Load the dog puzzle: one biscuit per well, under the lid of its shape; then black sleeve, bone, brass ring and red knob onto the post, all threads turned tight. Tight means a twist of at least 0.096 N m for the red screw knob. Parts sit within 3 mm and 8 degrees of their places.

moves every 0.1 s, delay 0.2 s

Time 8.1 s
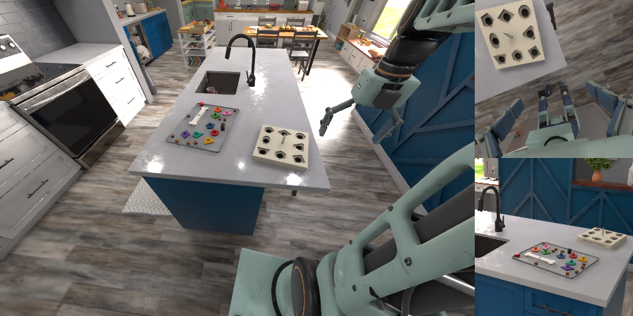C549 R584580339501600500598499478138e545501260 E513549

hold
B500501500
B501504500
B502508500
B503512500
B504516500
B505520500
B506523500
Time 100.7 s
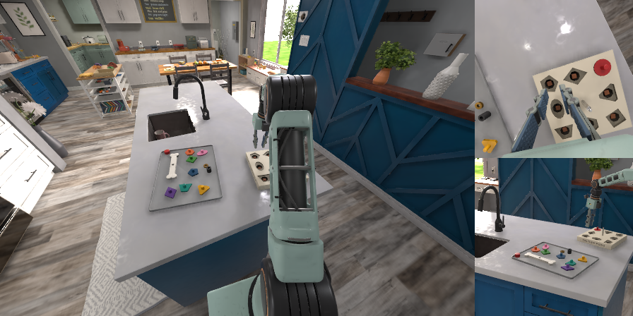C541 R528626422498599515599499516030e525531328 E484541

R449503486497500500500
R449503486497500500500
R448505486
R449506487498501500500
R449506486497501500500
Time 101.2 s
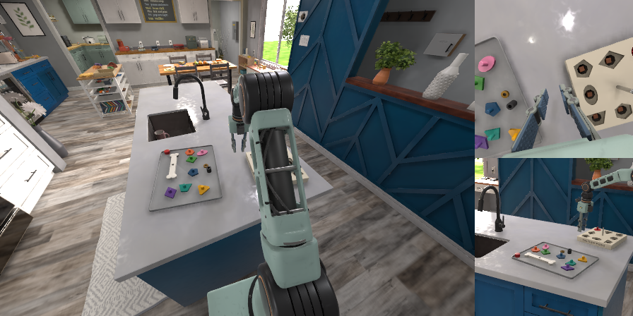C541 R500627414499600510599499515030e512529325 E484541

R450507487e474508499
R449509486498500500500
R449509486498500500500
R451510487497501500500
R454511488
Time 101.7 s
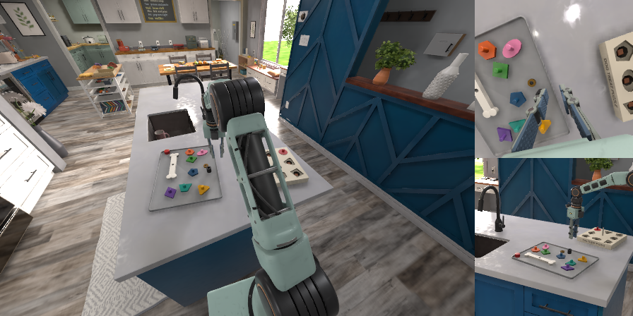C541 R469631406500600506599499513030e496534324 E484541

R458512489498500500500
R464511490498500500500
R472511493
R479511494499501501500
R487510496
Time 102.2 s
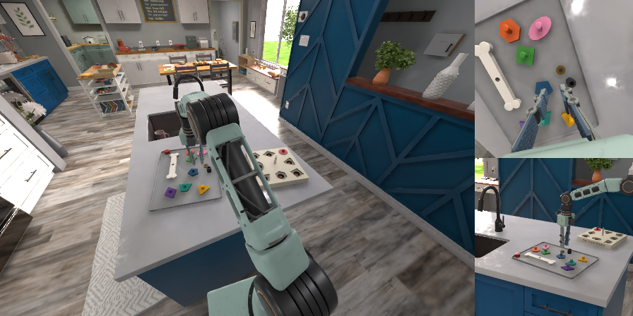C541 R448637400501600502599499513030e487541325 E484541

R493508498
R498505499
hold
hold
hold
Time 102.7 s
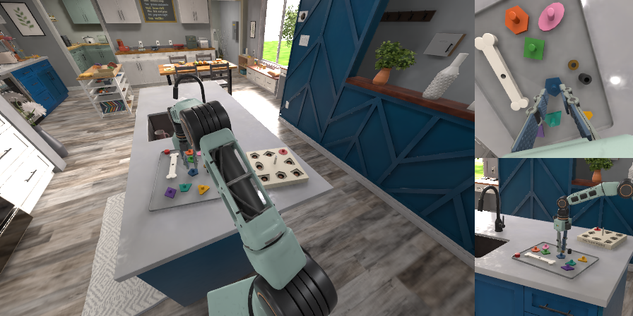C541 R441641398500600501599500512030e483544325 E484541

R500507501
R500514500
R500515500
R500511500
R500508500
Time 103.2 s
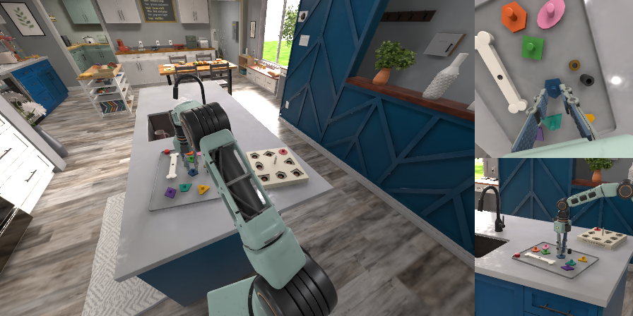C541 R441646398500600501599500512030e483546326 E484541

R500505500
R500502500
hold
R500500500499499500470
hold
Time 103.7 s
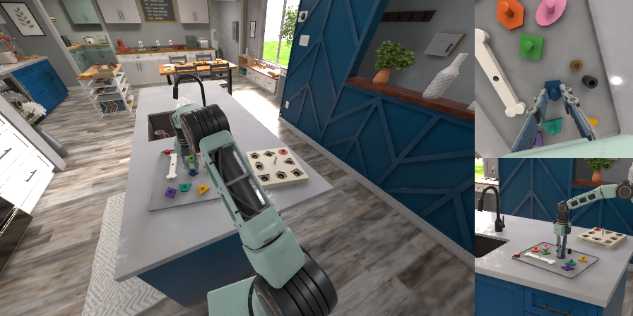C541 R441648398500600501599500512030e483547327 E484541

R500500500500500500500
hold
hold
hold
hold
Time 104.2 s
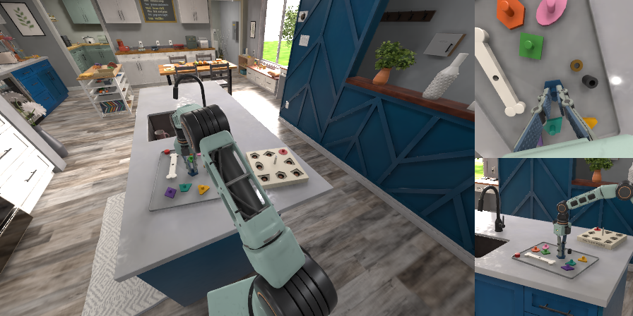C541 R441648398500600500599500512014e483547327 E484541

hold
R501492501
R504484501
R513477504500497500500
R523475507500495500500
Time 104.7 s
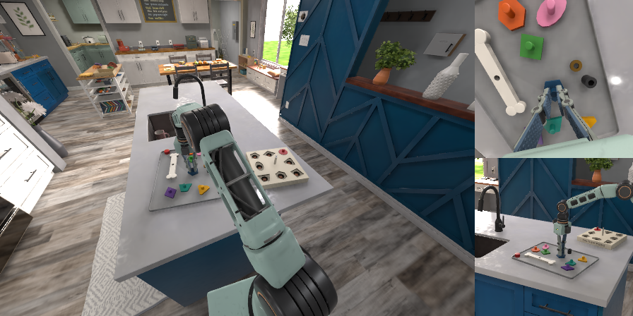C541 R442645398500600500599500512014e484545326 E484541

R534476511500493500500
R543480513499492500500
R548484515499492500500
R551488516500492500500
R552491516500492499500
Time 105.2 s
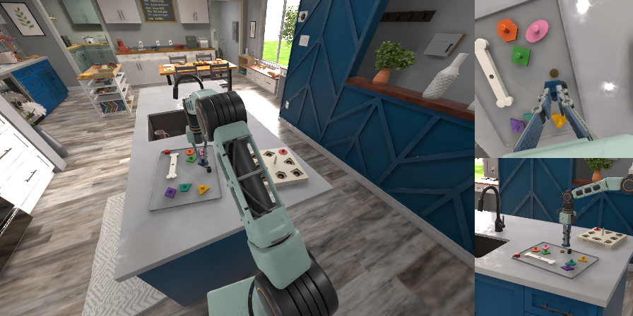C541 R461633404500600500597500525014e495538327 E484541

R550493516500492499500
R551496517500492499500
R552498517500492500500
R553499517500492500500
R551501516500492499500
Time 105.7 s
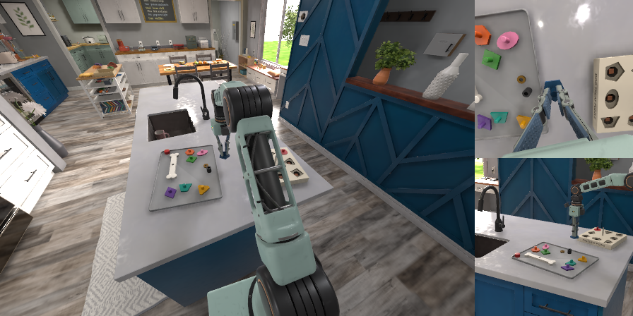C541 R486630413500600500592500538014e506536330 E484541

R550503516500492499500
R548505515500492499500
R544507514501492500500
R537508512501493500500
R529509509500494499500
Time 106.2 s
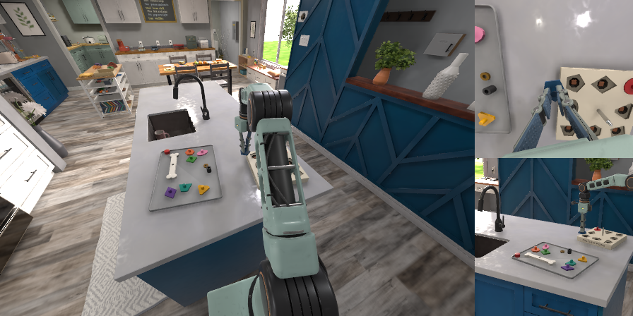C541 R513631421500600500585500552014e518540336 E484541

R522510507500494499500
R513510504500496500500
R506508502501498500500
R502505501
hold
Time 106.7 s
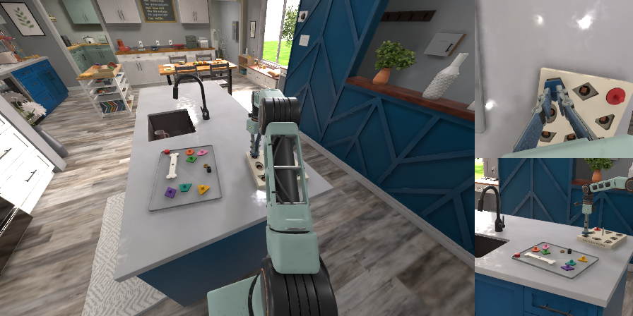C541 R526636425500600500580500560014e526546340 E484541

hold
R500504500
R500508500
R500511500
R500510500
R500508500
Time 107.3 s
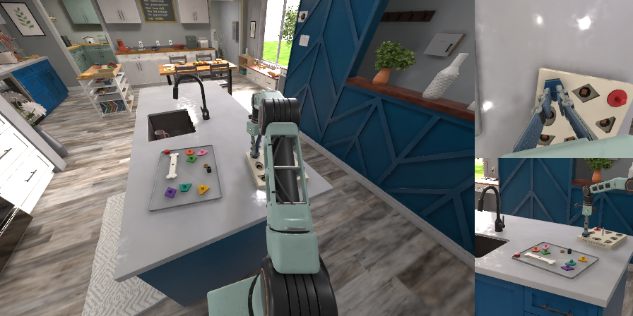C541 R526639425501600500580499561014e526546340 E484541

R500505500
R500503500
hold
R500501500499500500500
hold
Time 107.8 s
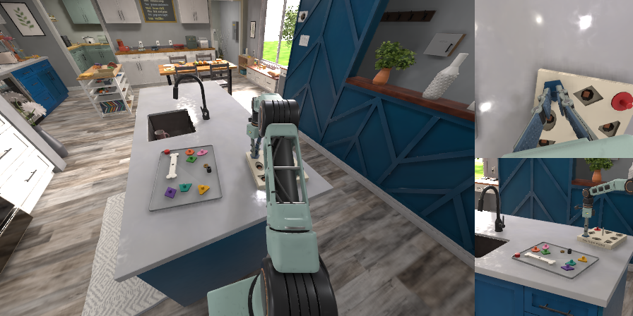C541 R526642425501600501580499561014e526547341 E484541

hold
R500501500500500500510
hold
hold
hold
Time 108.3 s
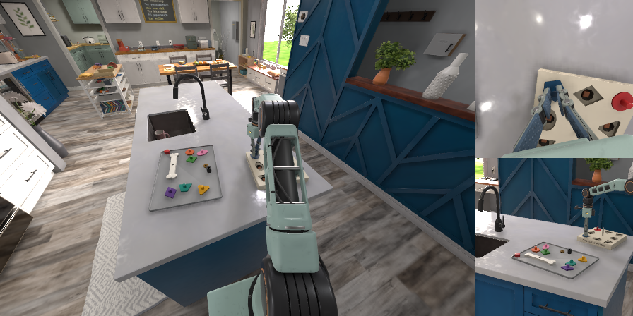C541 R526642425501600500580500561017e526548341 E484541

R500499500
R500493500
R499484499
R493476496
R485473491500500500506
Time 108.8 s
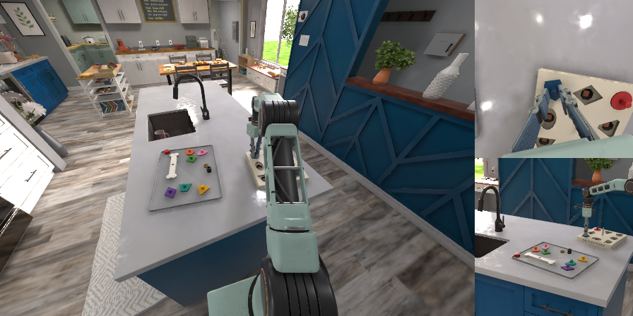C541 R526640425501600500580500561024e526548341 E484541

R473476484
R463481478
R458486475
R456490474
R456495474
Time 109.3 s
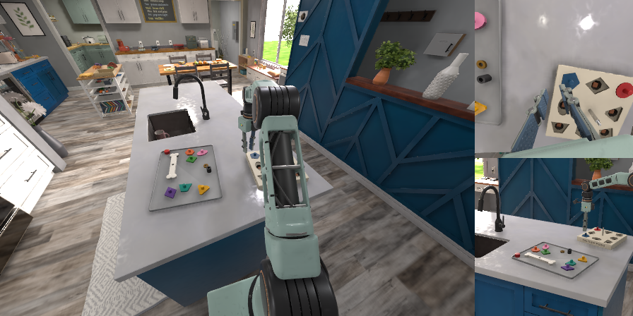C541 R511628416501600500580499561030e519535331 E484541

R455498474
R455500473
R455501473500500501500
R456503474
R456504474
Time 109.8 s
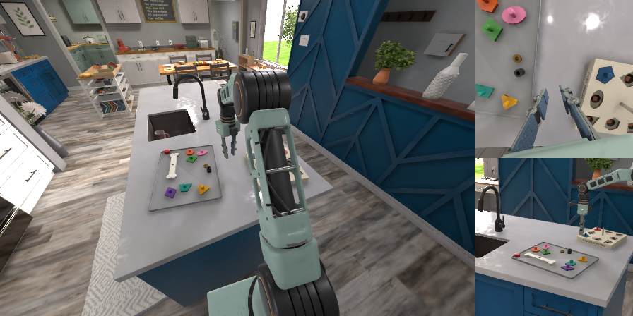C541 R486626401501600501580499561030e510527322 E484541

R456506474
R455507473
R456508474
R456510474
R458511475
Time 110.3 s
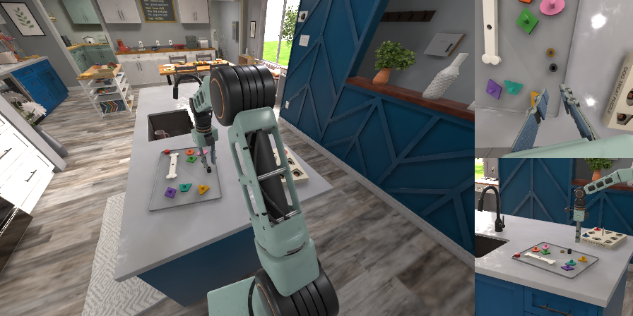C541 R462630387500600501580499561030e500525316 E484541

R460512477
R465512480
R471513483
R477513486
R483512490
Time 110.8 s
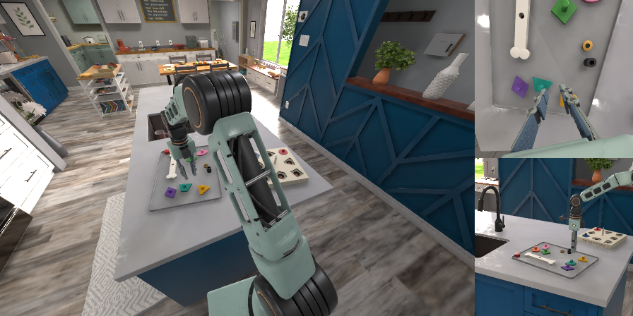C541 R443636376500600500580499561030e492526313 E484541

R490510494
R495508497
R498505499500501500500
hold
hold
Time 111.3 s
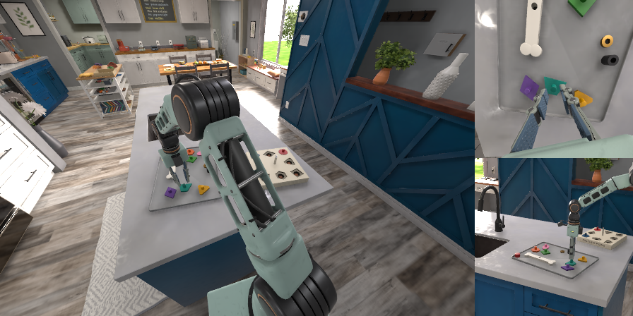C541 R436641372500600500580500560030e487529313 E484541

hold
R500506500
R500513500
R501515500
R501511500
R500507500
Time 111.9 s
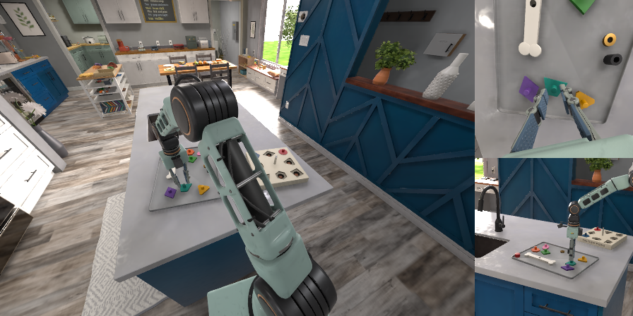C541 R436645372500600500580500560030e486531314 E484541

R500505500
hold
hold
hold
R499500500500500500470
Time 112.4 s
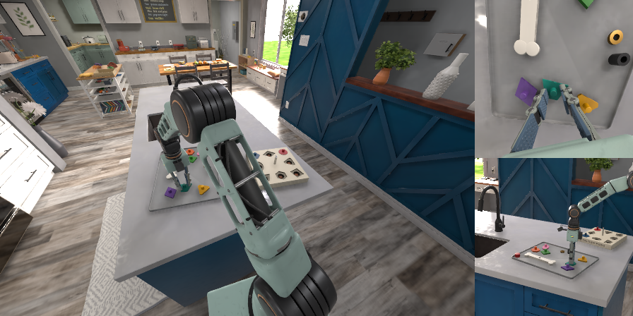C541 R436648372500600500580500560030e486532315 E484541

hold
R500500500
hold
hold
hold
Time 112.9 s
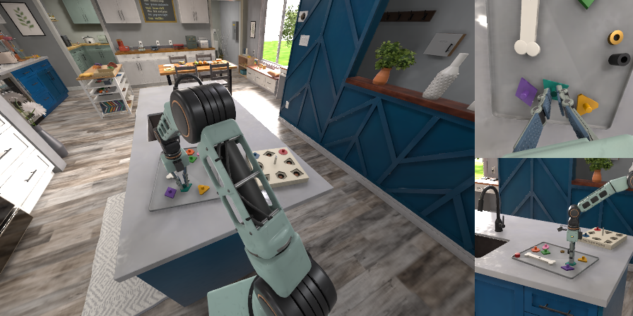C541 R436648372500600500580500560014e486532315 E484541

hold
hold
R501492500
R503484500
R513477501500499500500
R524476502
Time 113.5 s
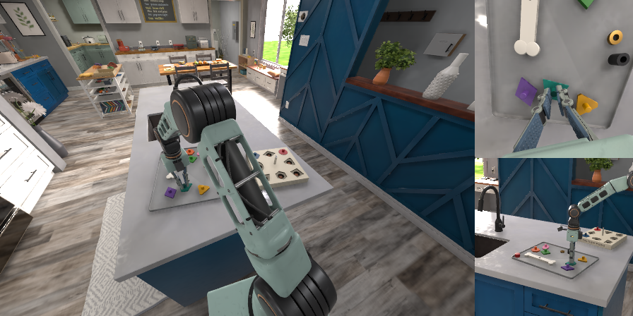C541 R437647372500600500580500560014e486531315 E484541

R536477504500499500500
R545480505
R550485506499498500500
R551488506
R552491505
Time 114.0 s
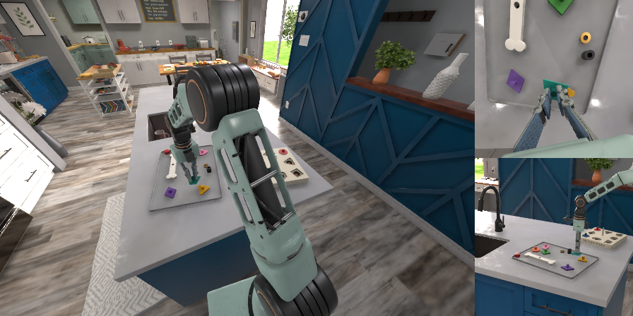C541 R451635373500600501579499561014e497522310 E484541

R553493505500499499500
R553495506500498499500
R553496506
R553498506500499500500
R553499506500499499500
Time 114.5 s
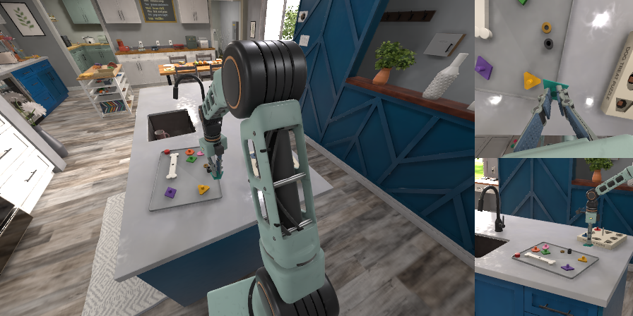C541 R480630376500600500577500564014e510516306 E484541

R552500506500498499500
R553501505
R552503505500499500500
R548505505500499499500
R543507505500499499500
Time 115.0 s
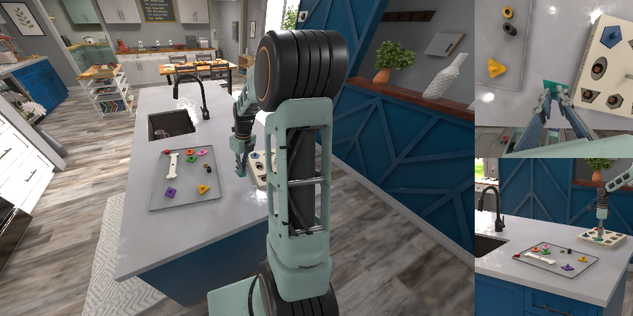C541 R512630380500600500575500566014e522514306 E484541

R538508504500499499500
R530509503500499500500
R523510503500499500500
R514509502
R506508501
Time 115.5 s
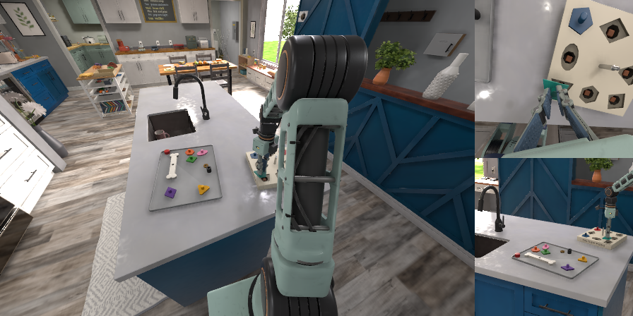C541 R532634382500600500574500567014e529516309 E484541

R502505500
hold
hold
hold
R500504500
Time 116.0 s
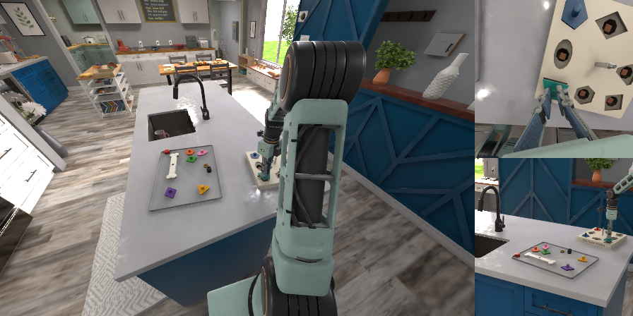C541 R535637383500600500574500568014e529517311 E484541

R500508500
R500510500
R500509499
R500508499
R500506500
R500503500
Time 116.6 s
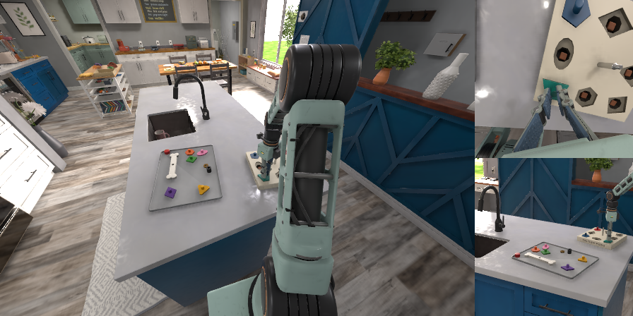C541 R535641382500600500574500568014e529518313 E484541

hold
hold
R500501500500500500510
hold
hold
hold
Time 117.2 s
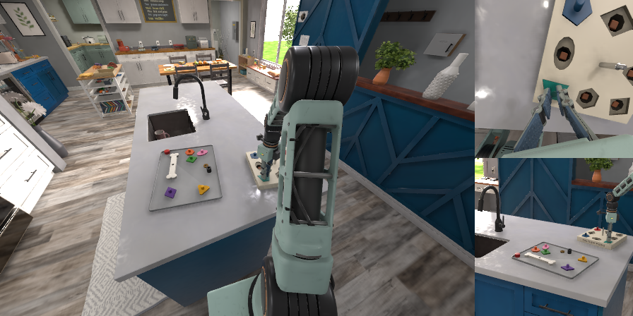C541 R535642383500600500574500568016e529518313 E484541

R500496500
R500489500
R496480499
R490474498
R480473497500499500506
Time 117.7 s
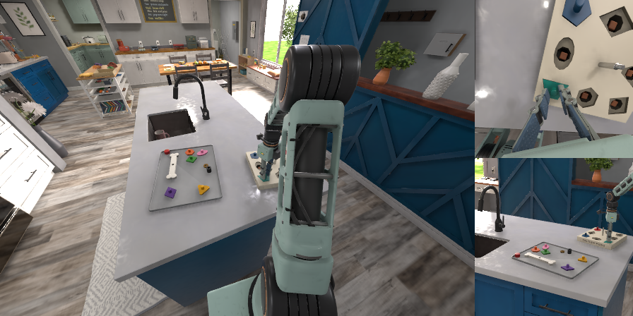C541 R535640382500600500574500568024e529518312 E484541

R467476495
R457482493
R452489492
R450495492
R450499492
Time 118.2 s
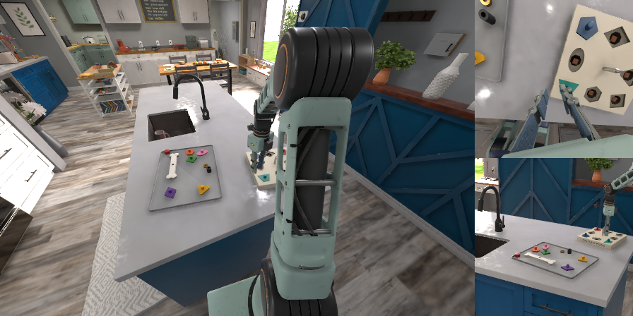C541 R522627380500600501573499568030e525513304 E484541

R451503491
R450505491
R450507492
R451509493
R452512492
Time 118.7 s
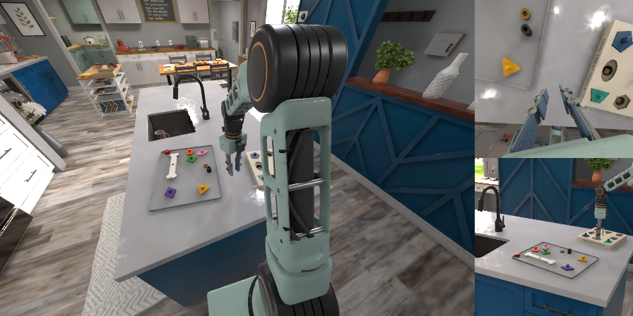C541 R494627375501600500573499568030e516513303 E484541

R455513492
R460514493
R465514495
R472515496
R479514497
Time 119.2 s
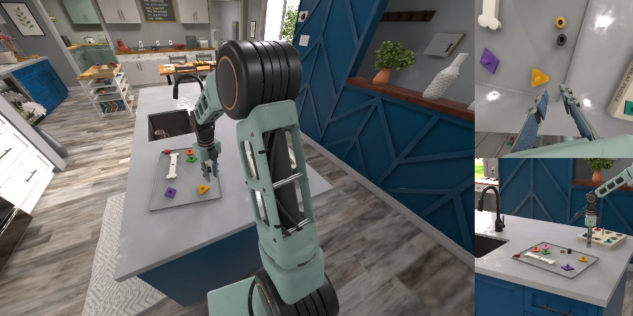C541 R468634371501600500573499568030e504518307 E484541

R486512498
R493510498
R497507499
hold
hold
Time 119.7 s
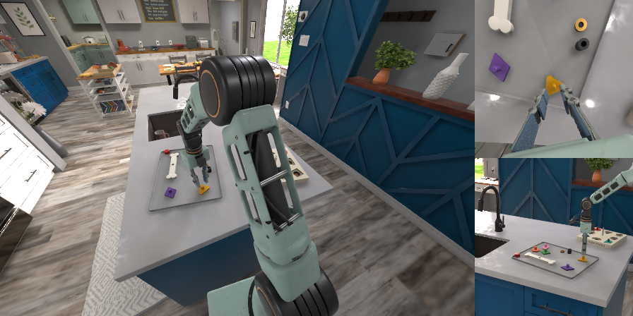C541 R459641369500600500573500568030e500521310 E484541

hold
R500507500
R500513500
R500514500e493504503
R500511500
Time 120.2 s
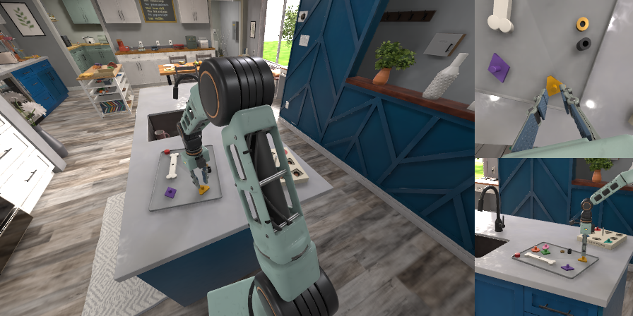C541 R459642369500600500573500568030e500521311 E484541

R500508500
R501505501
hold
hold
R500500500500500500470
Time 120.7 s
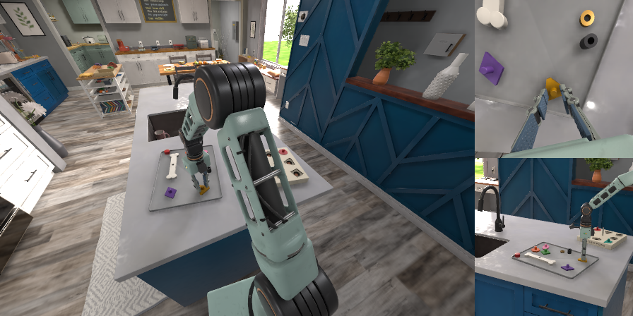C541 R459648369500600500573500568030e497523312 E484541

hold
hold
hold
hold
hold
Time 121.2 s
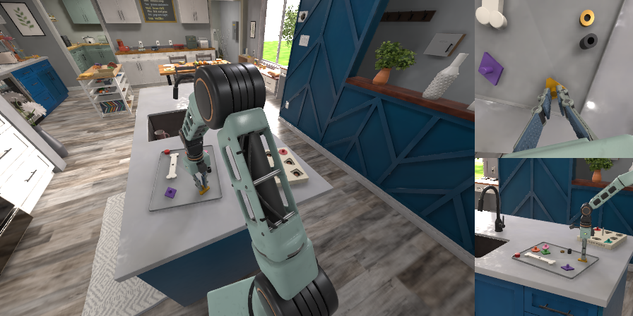C541 R459648369500600500573500568015e497523312 E484541

hold
hold
R501492500
R504484501500501500500
R512477504500504500500
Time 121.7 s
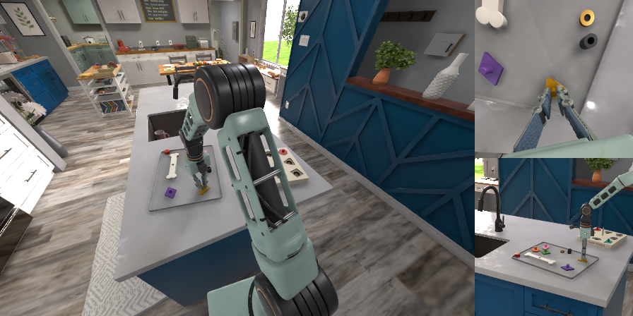C541 R459648369500600500573500568014e498523312 E484541

R521475509500508500500
R532475512500511500500
R540476515500513500500
R546478517500513500500
R547481518500513500500
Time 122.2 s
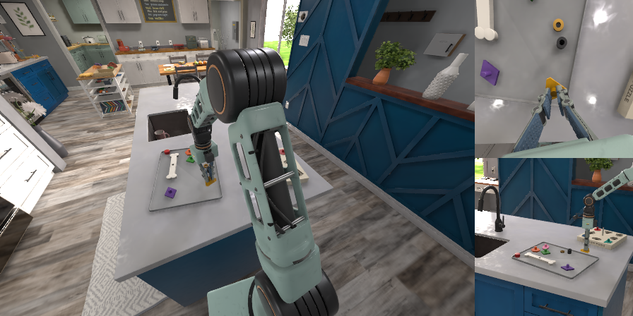C541 R470635374500600501582500558014e503518308 E484541

R546484518500513500500
R548486517499513499500
R549487518500513499500
R549488519500513500500
R548489518500513500500
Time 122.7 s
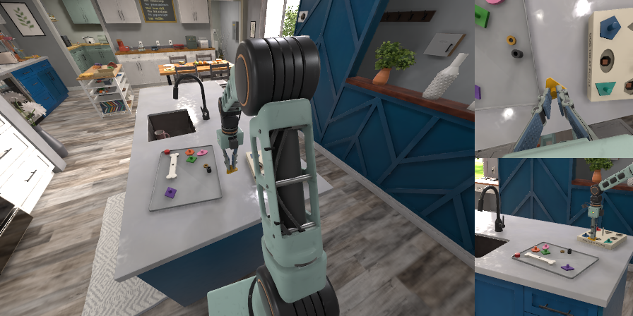C541 R496626383500600500593500536014e513516307 E484541

R549491519500513499500
R550492518500513499500
R549494518500513500500
R549494519501513500500
R550496519500513500500
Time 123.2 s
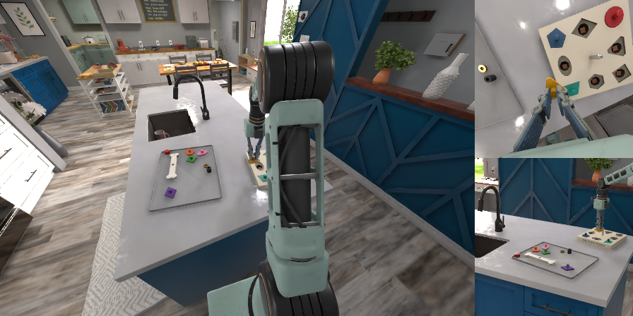C541 R525620394500600500600500510014e522518313 E484541

R550497519500513499500
R550499519501513499500
R549501518501513499500
R550504518500513500500
R548509518500513500500
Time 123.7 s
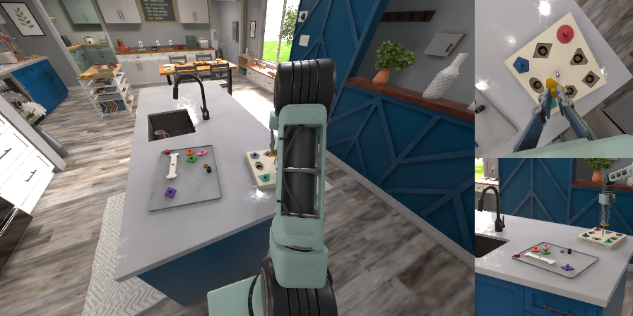C541 R550619404500600500599500487014e529524321 E484541

R544514517501513500500
R533521513501512499500
R521527508501510499500
R510528504501508499500
R503524501500507499500
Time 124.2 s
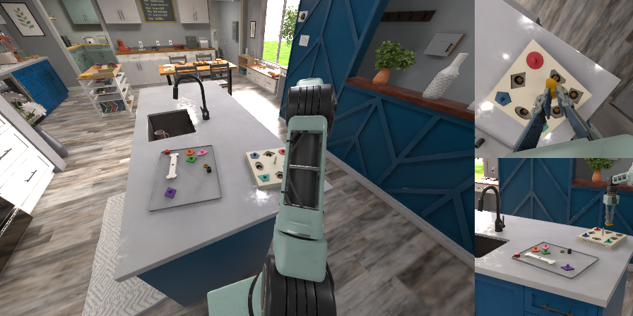C541 R572627412500600499593500464014e539537332 E484541

R500518500500505500500
R499512500
R499506500
R499502500
hold
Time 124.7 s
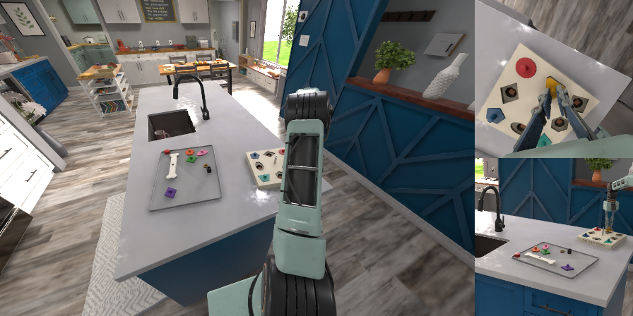C541 R574637413500600500590500456014e541541335 E484541

hold
R500504500
R500508500
R500510500
R500509500
R500508499
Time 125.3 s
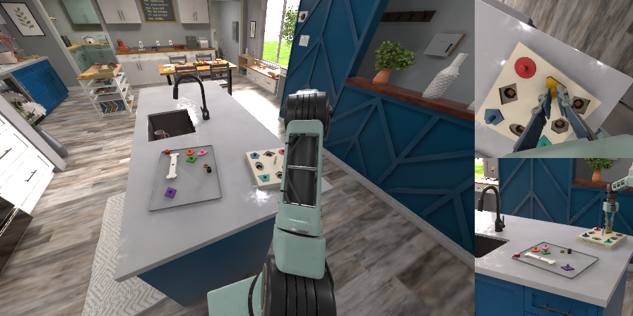C541 R574639413500600500590500456014e541542336 E484541

R500506500
R500503500
hold
hold
R500501500500500500532
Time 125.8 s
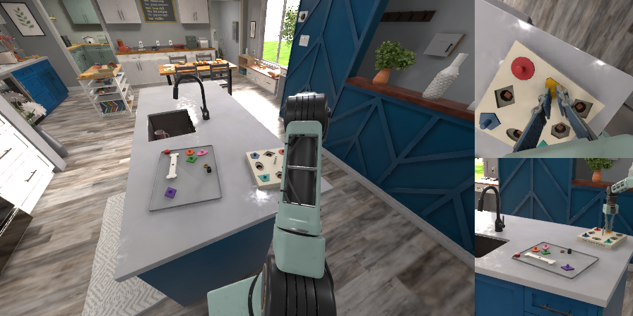C541 R574642413500600500590500456014e541543337 E484541

hold
hold
hold
hold
hold
